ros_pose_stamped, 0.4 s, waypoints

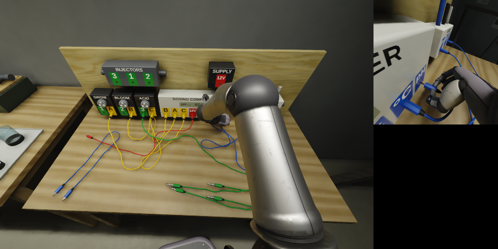R 600 -287 57, 53 -10 -84, -28 -96 -6, 2, tips 14 28 91, 15 46 93, 6 38 53, -8 37 47. Base. Head -12 48. Camera 129 -18 602, 66 -14 -74, -21 -98 0
pose: {position: {x: 0.5997, y: -0.2870, z: 0.0574}, orientation: {x: 0.950, y: -0.143, z: 0.279, w: 0.008}}
gripper: {position: 0.0018}
thumb: {thumb_x: 0.0143, thumb_y: 0.0279, thumb_z: 0.0913}
index: {index_x: 0.0153, index_y: 0.0464, index_z: 0.0931}
middle: {middle_x: 0.0056, middle_y: 0.0382, middle_z: 0.0526}
ring: {ring_x: -0.0084, ring_y: 0.0369, ring_z: 0.0468}
base: {forward: 0.0000, left: 0.0000, turn_left: 0.000}
head: {pan: -0.209, tilt: 0.836}

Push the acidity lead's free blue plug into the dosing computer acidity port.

pose: {position: {x: 0.6021, y: -0.2873, z: 0.0575}, orientation: {x: 0.949, y: -0.144, z: 0.279, w: 0.008}}
gripper: {position: 0.0000}
thumb: {thumb_x: 0.0172, thumb_y: 0.0479, thumb_z: 0.0792}
index: {index_x: 0.0200, index_y: 0.0274, index_z: 0.0792}
middle: {middle_x: 0.0056, middle_y: 0.0382, middle_z: 0.0527}
ring: {ring_x: -0.0084, ring_y: 0.0369, ring_z: 0.0469}
